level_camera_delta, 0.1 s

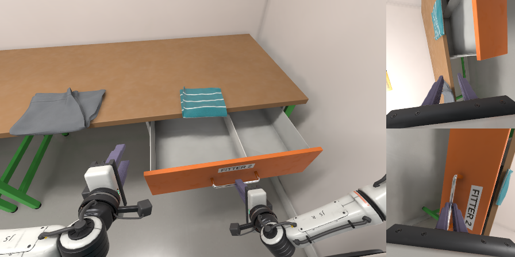R 175 652 287, -10 60 80, -10 -80 59, 12. L -205 443 282, -13 42 90, 6 91 -42, 45. Base. Head -9 49. Camera 1328, 0 75 66, 100 0 0

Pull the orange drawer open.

R498502491498499500488 L500500500 B500500500
